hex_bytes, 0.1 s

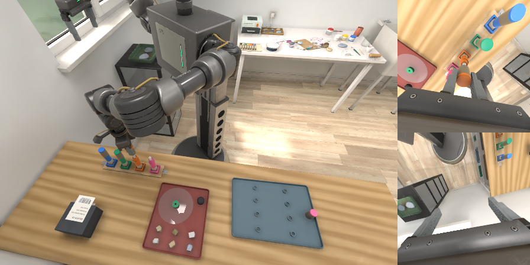R -468 295 785, -6 100 6, -23 5 -97, 110. L -317 660 443, 1 100 0, -32 0 95, 29. Base. Camera 1646, -1 78 63, 100 2 0

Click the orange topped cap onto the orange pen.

8008008008008008000007FF80481D7FF80B802FFF800800800
